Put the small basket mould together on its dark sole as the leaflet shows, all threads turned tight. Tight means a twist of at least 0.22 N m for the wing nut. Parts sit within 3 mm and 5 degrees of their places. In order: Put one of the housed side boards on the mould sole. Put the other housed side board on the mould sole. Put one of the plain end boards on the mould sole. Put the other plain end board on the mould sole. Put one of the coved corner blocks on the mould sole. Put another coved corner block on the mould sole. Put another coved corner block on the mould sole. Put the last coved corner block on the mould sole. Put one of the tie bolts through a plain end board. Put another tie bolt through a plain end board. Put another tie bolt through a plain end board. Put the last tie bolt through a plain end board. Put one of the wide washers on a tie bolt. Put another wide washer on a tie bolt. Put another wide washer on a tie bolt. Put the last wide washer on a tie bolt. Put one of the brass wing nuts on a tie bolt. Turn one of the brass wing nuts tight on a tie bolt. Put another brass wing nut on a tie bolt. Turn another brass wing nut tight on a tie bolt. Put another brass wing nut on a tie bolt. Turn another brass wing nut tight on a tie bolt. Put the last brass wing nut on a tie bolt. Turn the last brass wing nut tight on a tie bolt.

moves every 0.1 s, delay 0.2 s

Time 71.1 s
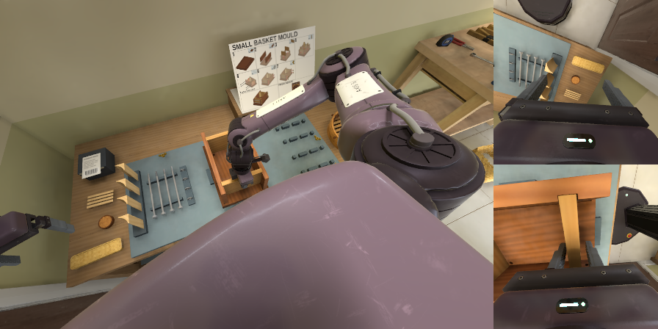C562 R497675326500600500537500407038e560565342 L378626260500600500420500440110e387520195 E464561

R501470500500500499500
R501489500
hold
hold
B500500499
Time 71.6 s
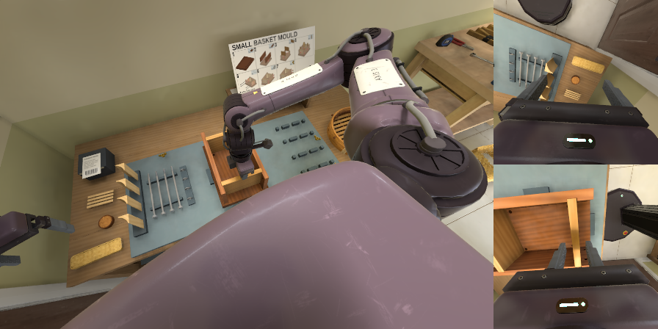C562 R497659326501600500537500407038e562560343 L378626260500600500420500440110e387520195 E464561

B500499493
B500498482
B500496469
B500495457
B500494446
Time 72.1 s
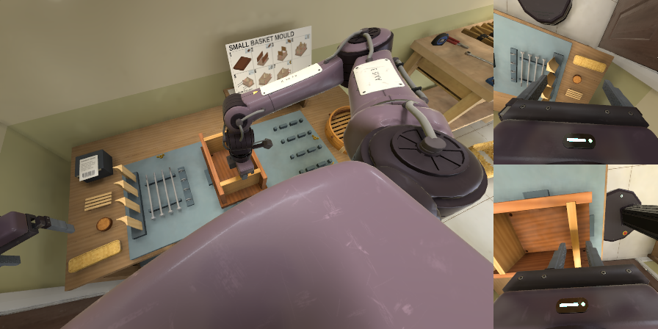C562 R498659326501600500537500407038e565560343 L379626260500600500420500440110e387520197 E464561

B500493438
B500492432
B500491427
B500491425
B500492425
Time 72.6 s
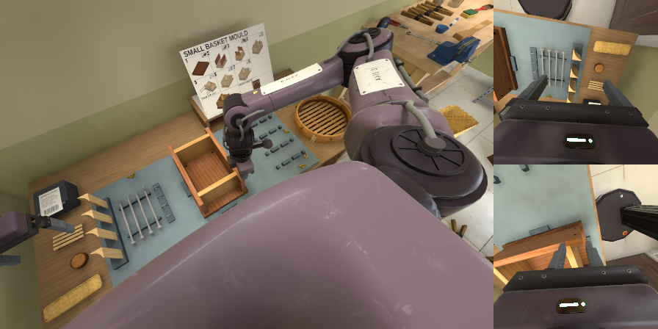C562 R498659326501600500537500407038e566560342 L379626260500600500420500440110e387520199 E464561

B500492428
B500492434
B500493441
B500494450
B500495460
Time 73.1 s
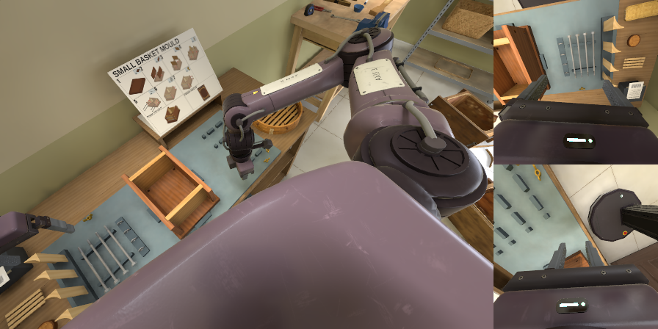C562 R497659326501600500537500407038e565560342 L378626260500600500420500440110e386520197 E464561

B500497472
B500499485
hold
hold
hold
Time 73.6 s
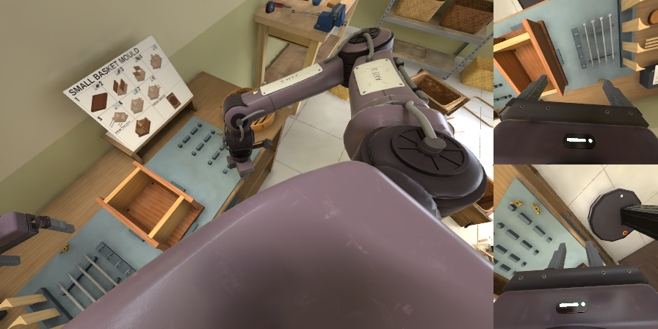C562 R497659326501600500537500407038e562560342 L378626260500600500420500440110e386520194 E464561

hold
hold
hold
E507499
E529499
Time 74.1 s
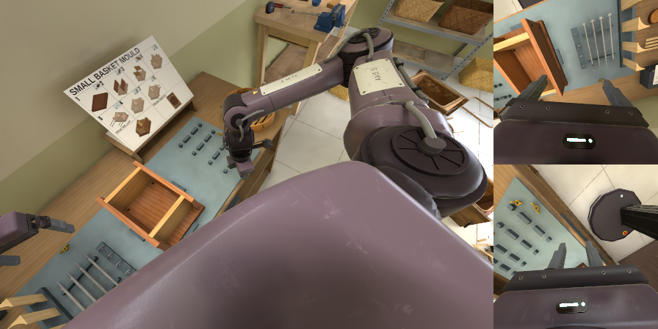C562 R497659326501600500537500407038e562560343 L378626260500600500420500440110e387520195 E464561

E560499
E593499
E620499
E637498
E640498
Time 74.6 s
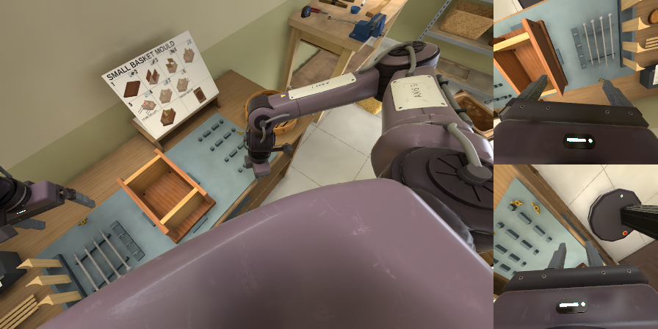C561 R523659324501600500511500401038e590560323 L390626292500600500407500464110e381520228 E479561

E630498
E607499
E575499
hold
hold
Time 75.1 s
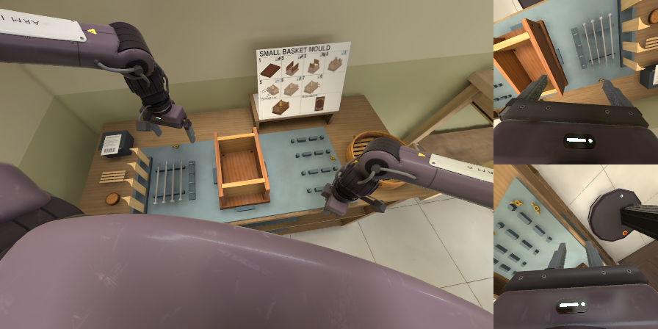C561 R576659290501600499445500417038e626560246 L454627350500600500405500532110e405520306 E519561

hold
hold
hold
hold
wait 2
L498499500
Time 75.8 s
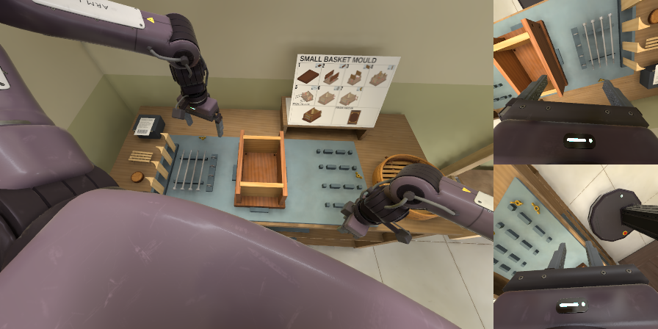C561 R581659283501600499437500422038e627560234 L465627354500600500409500541110e412520316 E525560

L494498502501500500500
L490496505
L486495508502501501500
L481494511502501501500e497497496
L477493512503501500500e494496493
L474492513503501500500e491497491
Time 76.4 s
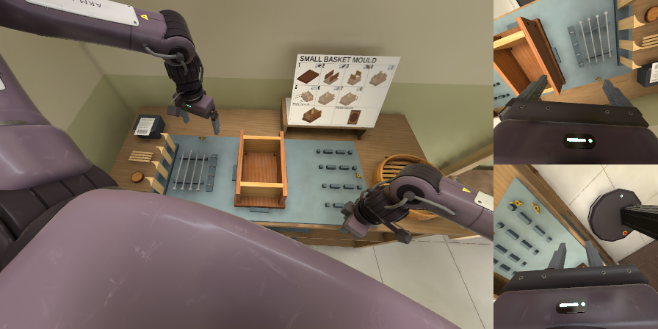C561 R581659283501600499437500422038e627560234 L460625358499600502409498542110e410520313 E525560

L470492513503501501500e491498491
L466492513503502501500e490499490
L463492513503503501500e489500489
L461493511503503501500e487502488
L459494509503503500500e487503487
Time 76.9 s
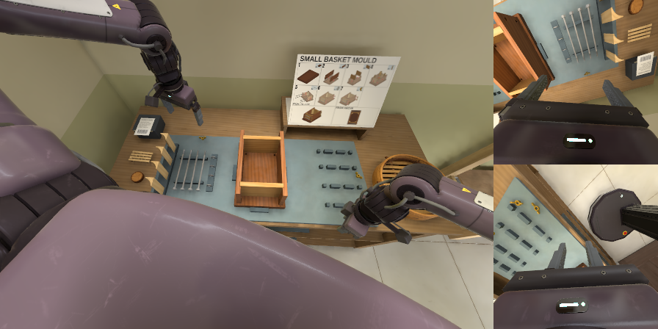C561 R581659283501600499437500422038e627560234 L444621366499600507410496544110e402519306 E525560

L458497507502503500500e486505486
L457499504502504500500
L458502501501505500500
L460506498501506499500e486512487
L464510495500508499500e486517489
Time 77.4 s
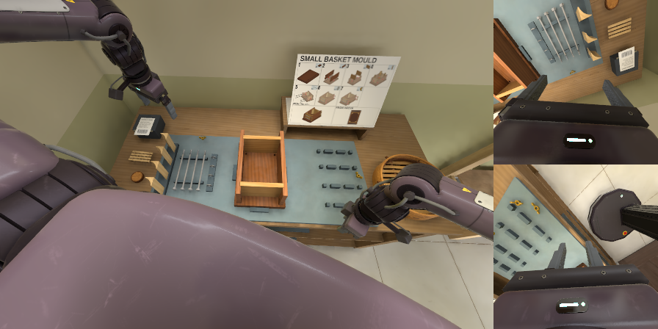C561 R581659283501600499437500422038e627560234 L421620370500599511414495550110e394523297 E525560

L468514492500509498500e487519490
L472518490499510498500e489521492
L477521490499512498500e490525494
L483524489499513497500e492525496
L489526490499515497500e493527497
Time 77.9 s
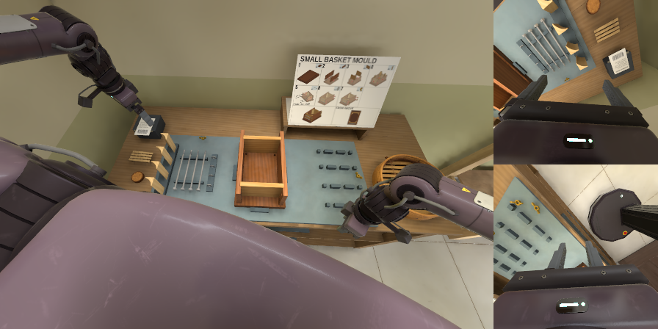C561 R581659283501600499437500422038e627560234 L403628367506599510423498564110e387533291 E525560

L494527490499517497500e496528501
L499528492500518497500e498528504
L504528493500519497500e501527507
L508525496500521497500
L510524497500521498500
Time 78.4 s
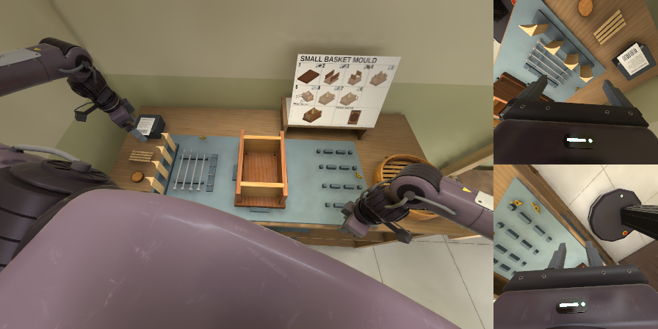C561 R581659283501600499437500422038e627560234 L399644363515599505447504585110e385547291 E525560

L512521500501522498500
L513518502501523499500e509519515
L512514504502523500500e510512518
L512509509503524500500e513509519
L511506510503523501500e513507519
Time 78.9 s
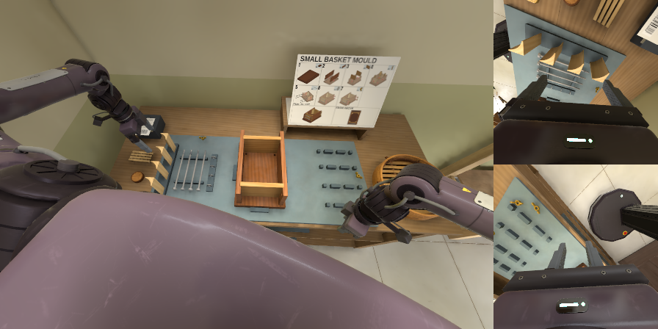C561 R581659283501600499437500422038e627560234 L405656364519598498486505599110e389556298 E525560

L509505510503522502500e513506518
L507500512503522502500e514501518
L505497512503521503500e514498519
L503494515503519503500e515499517
L501492514503518504500e513498515
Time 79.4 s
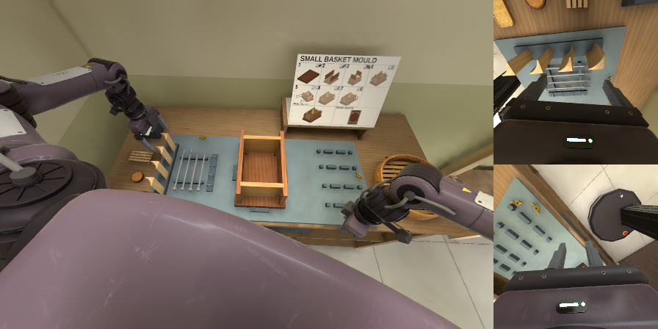C561 R581659283501600499437500422038e627560234 L409659370515599495530500595110e395557307 E525560

L500490514503517504500e513495514
L499489514503515504500e513493513
L498489513503513504500e511495512
L497489511503512504500e509494510
L497488510502511503500
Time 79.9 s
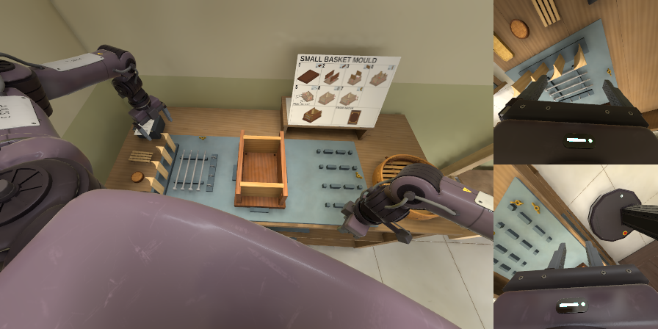C561 R581659283501600499437500422038e627560234 L409654379507600497559499581110e401554313 E525560

L497489509502509503500
L497491506502506503500
L498492504501505502500
L499495502
L500497501501501501500
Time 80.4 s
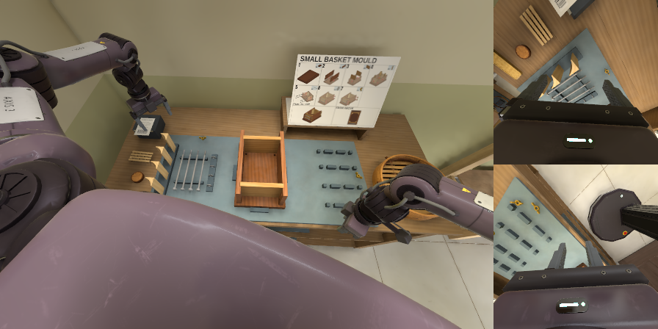C561 R581659282501600499437500422038e627560234 L407649385501600500572500570110e403552316 E525560

hold
hold
L500498498500500500500
hold
L501505498500500500460
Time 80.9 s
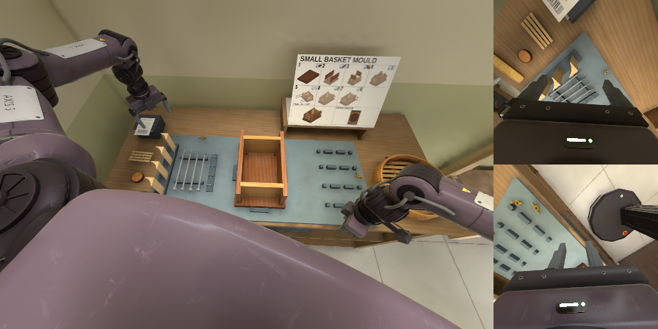C561 R581659283501600499437500422038e627560234 L406648386500600500573500568110e403552316 E525560

L501521497500500500460
L501529497500500500460e511510509
L501524497e510507508
L501513498500500500460
L500505497500500500460
